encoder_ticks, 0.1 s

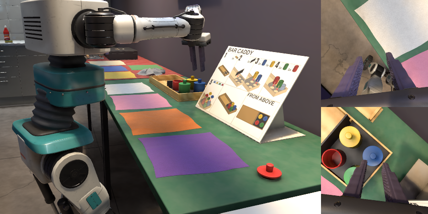R joints 91 14 -78 59 -104 88 -146, 646 -88 153, 26 5 -96, 18 -98 0, 32. L joints 84 72 -59 112 99 -114 85, 379 361 206, -1 -1 -100, 68 -73 0, 50. Torso joints 364. Base. Camera -370 -989 361, 63 72 -29, 76 -65 1
3084,2205,1157,2724,865,3047,386,32,3009,2862,1376,3324,3177,747,3015,50,364,0,0,2048

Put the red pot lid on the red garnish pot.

3087,2288,1162,2875,872,3092,511,35,3009,2862,1376,3324,3176,746,3015,50,364,0,0,2048
